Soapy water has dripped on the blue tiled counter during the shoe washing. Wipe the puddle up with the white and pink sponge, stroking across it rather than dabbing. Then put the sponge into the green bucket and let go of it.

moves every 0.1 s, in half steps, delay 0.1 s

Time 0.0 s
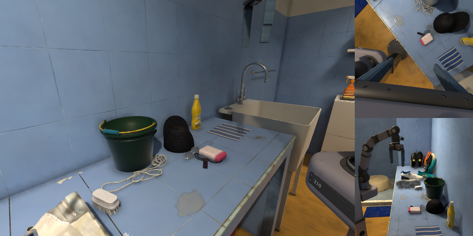C517 R561486399500600499500501600128e589452339

hold
R495516508500506500500
R485542518500514500500
R474566530500522500500
R469584537500530500500
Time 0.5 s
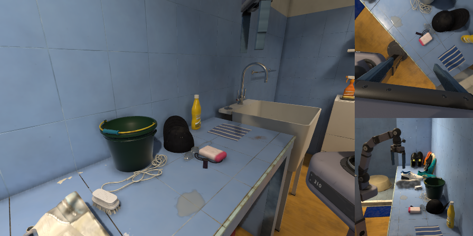C517 R559493402500600499507501600128e589452339

R469592542500532500500
R470596539501532502500
R469596537501530502500
R470596536503528501500
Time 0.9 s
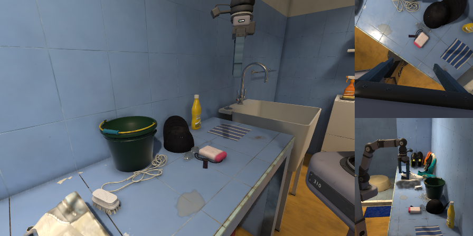C517 R552513410500600499531501595128e587453343

R472598535503528501500
R476598533501528502500
R476600531501528502500
R478600529500526500500
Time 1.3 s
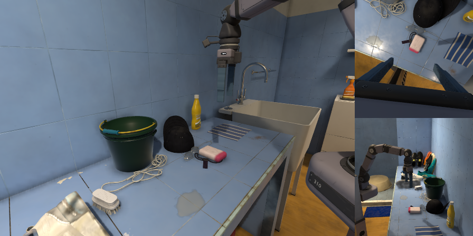C517 R546535417500600499551500586128e582457349

R479600527500524500500
R479602524501522502500
R483604522503520501500
R485604518503520501500
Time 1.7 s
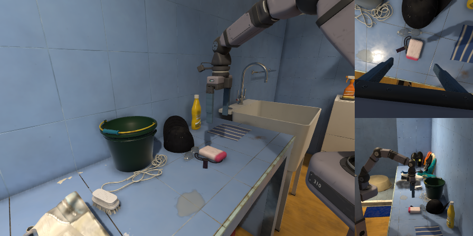C517 R541561424500600500567500574128e576465361

R489590513501516502500
R493568509501510502500
R497542507500506500500
hold
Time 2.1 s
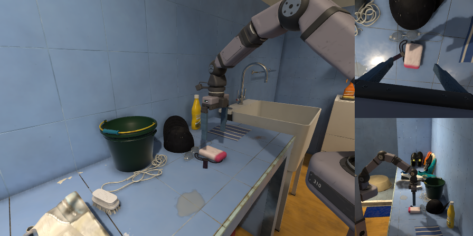C517 R539576425500600500574500568128e573470366

hold
hold
hold
R500500500
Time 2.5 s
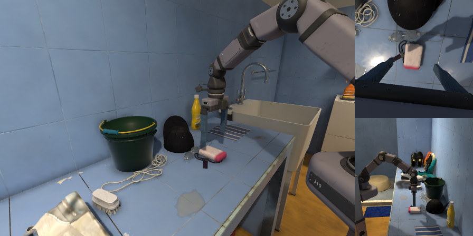C517 R539577426500600500574500567128e572471367

R500508500501500502487
R499532498
R500558496500498500490
R500572496
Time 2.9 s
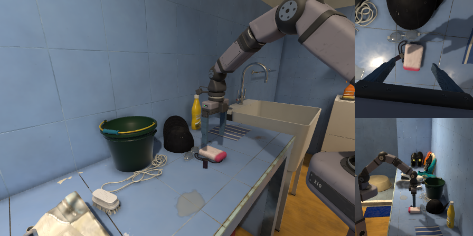C517 R539582425499600500574500567105e572472367

R499572498500498500497
R499562498
R499546498
R500524500
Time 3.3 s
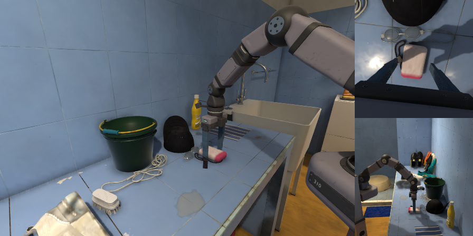C517 R539598425500600500573500568102e569479373

hold
hold
R500498500502500499460
R500498500502500499460
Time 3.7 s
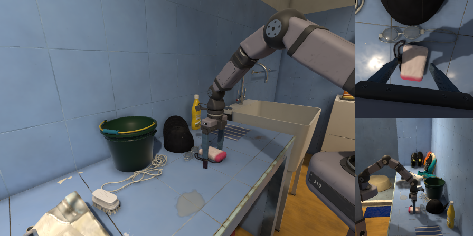C517 R539599425500600500573500568091e568479373

R500500500500500500461
hold
hold
hold
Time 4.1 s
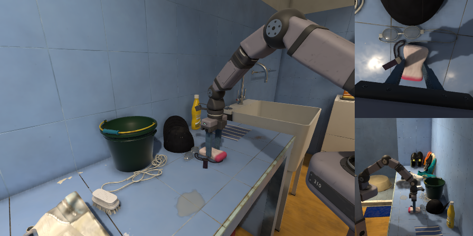C517 R539599425500600500573500568053e568479373

hold
hold
R500472500
R499444494
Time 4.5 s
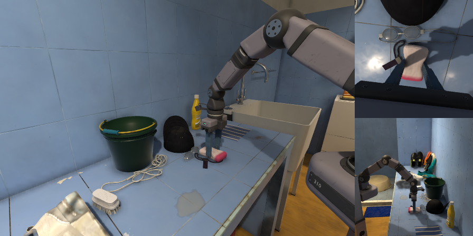C517 R539598425500600500573500568053e568479373

R494434471
R488438442
R482462420
R478488406
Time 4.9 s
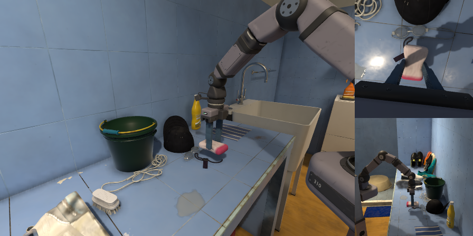C517 R537584416500600501573500568053e571470365

R477502399
R479504398
R479504398
R478506401
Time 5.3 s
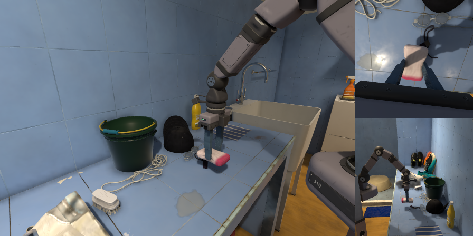C517 R533584394500600501573499568053e570462353

R481516409
R482528420
R487544443
R491554466
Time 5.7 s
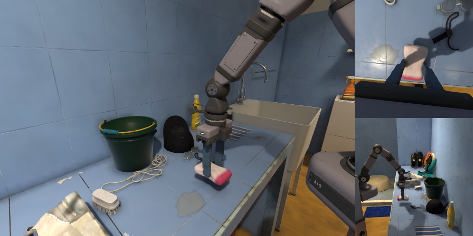C517 R529591374501600501573499568053e567460344

R495554484
R500546496498500501500
R502526499
hold
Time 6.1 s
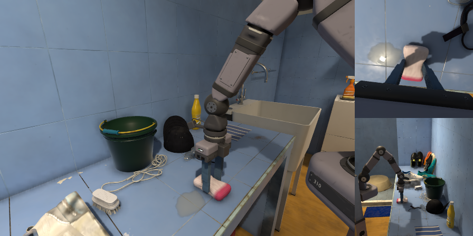C517 R528600372500600500573500568054e562464347

R500504500
hold
R496502498
R480502482
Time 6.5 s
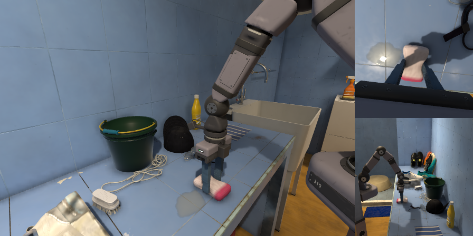C517 R528600372500600500573500568053e562464347

R460502464
R447502450
R441502444
R439502445
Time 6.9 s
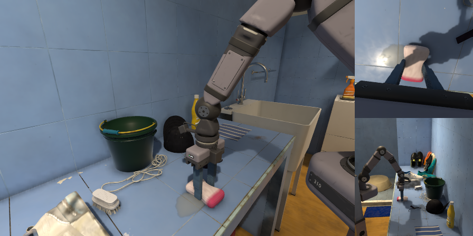C517 R519600363501600501573499568053e558465343

R438502444
R438500444
R438500444
R438502451
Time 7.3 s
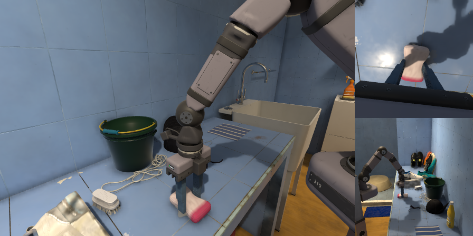C517 R506600352501600501573499568053e551468337

R441502463
R458500497
R481500530
R514502550
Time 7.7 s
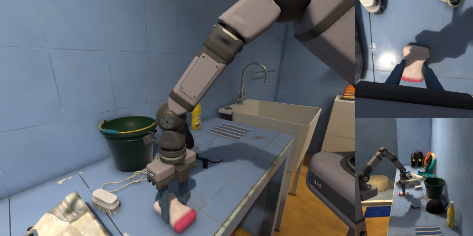C517 R496600349501600501573499568053e546472335

R544502558
R560500557
R563500558
R562502556
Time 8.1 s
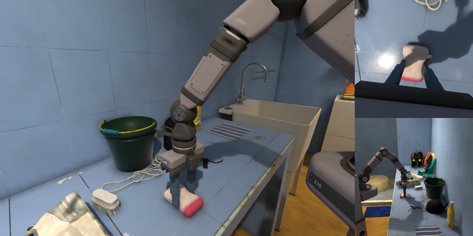C517 R507600361500600500573500568053e551469341

R561502555
R556502550
R546502542
R526500524
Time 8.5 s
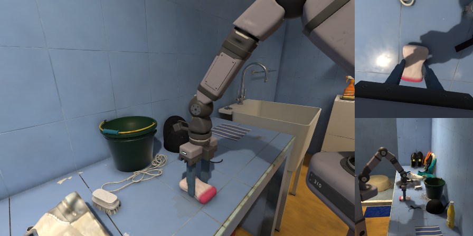C517 R518600371499600500573501568053e557467347

hold
R504502502
hold
R502496503
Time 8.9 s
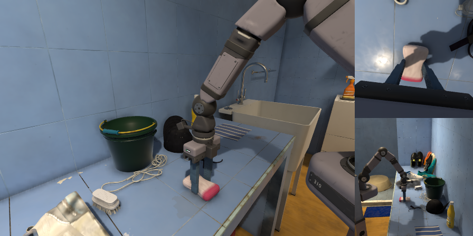C517 R519600372500600500573500568053e557467347

R501472502
R498444504
R486418511502498503500
R472404519506496506500
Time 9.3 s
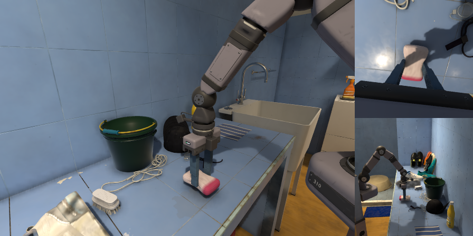C517 R518591373500600500573500569053e560464345

R462404523507496508500
R454408528507496508500
R451408532508494509500
R451408532508494509500
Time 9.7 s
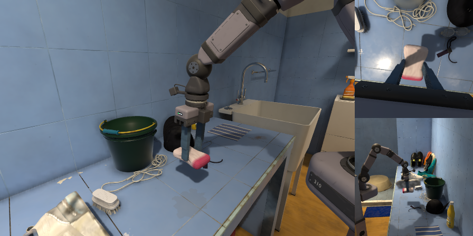C517 R508568379492599506570501571053e569458339

R449410531508494509500
R445414533509494511500
R438422537509494511500
R432428543509494511500
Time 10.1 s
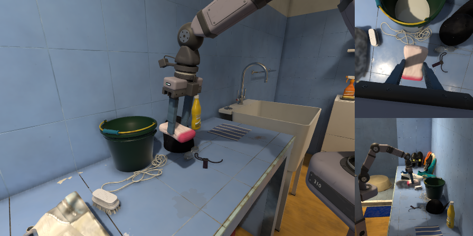C517 R497551385485598511567502574053e570457338

R422440549510494513500
R415454553511492514500
R409470554511492514500
R407482556511494514500
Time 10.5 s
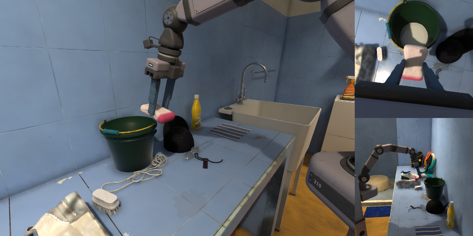C517 R480538396475595517563502578053e563461342

R406494557511494514500
R409504554511494514500
R425510545509494511500
R445510533506496510500
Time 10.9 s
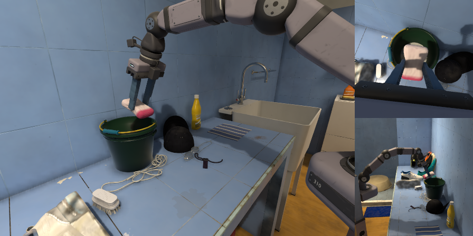C517 R460538408466591522559502581053e551474350

R469504519504498507500
hold
hold
R500500500
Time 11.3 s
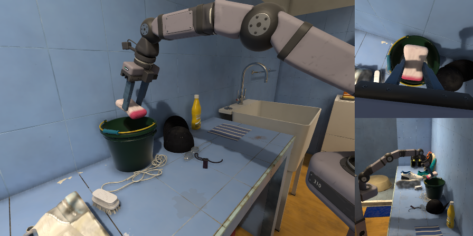C517 R455539411463590524557502582053e546481353

R501504502
R498524504
R495550508498500497500
R492576510497500495500
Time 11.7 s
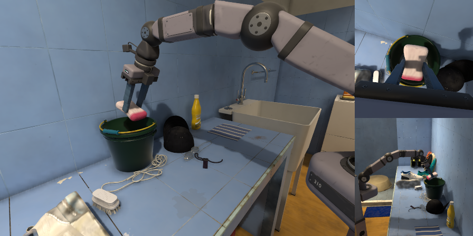C517 R454545412463590523557502582053e545483354

R489590513497500495500
R491592512497500495500
R493588511498500497500
R493580509499500498500
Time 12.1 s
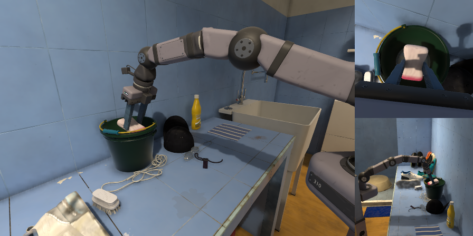C517 R452562414467592521557502582053e541492357

R496570505499500498500
R498558501
R498544501
R500522500
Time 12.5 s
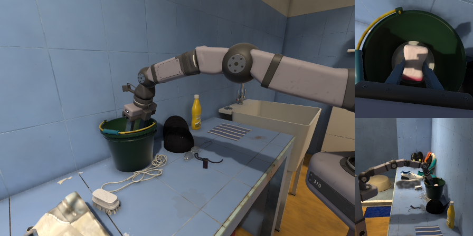C517 R452577415468592521558502582053e538499359

R500506500
hold
hold
R500500500500500500535
